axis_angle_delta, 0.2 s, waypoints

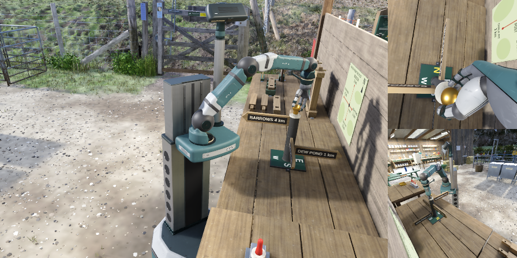R 197 525 344, 8 -60 -80, -10 79 -60, 47, tips 16 16 125, 21 78 126, 4 77 125. Base. Camera 1152 -735 931, -76 47 -44, 53 85 1

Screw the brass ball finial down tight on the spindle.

position: 0.0 -0.2 0.0; rotation: 0.00 0.00 1.00 29.0; gripper: 4.7; thumb: 0.0 0.0 0.0; index: 0.0 0.1 0.0; middle: 0.0 0.1 0.0
